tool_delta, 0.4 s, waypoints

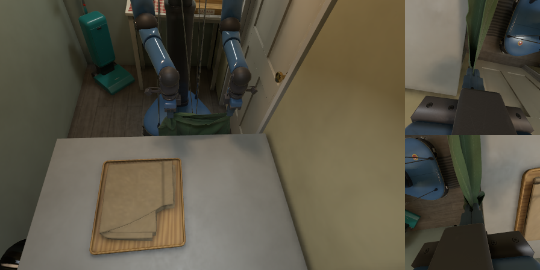R -63 813 661, 1 100 -1, 13 -1 -99, 5. L 216 812 695, 0 100 -1, -12 1 99, 3. Base. Camera 937, 9 82 56, 99 -10 0

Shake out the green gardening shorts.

R499500500500500500495 L499500500500499500498 B512500500
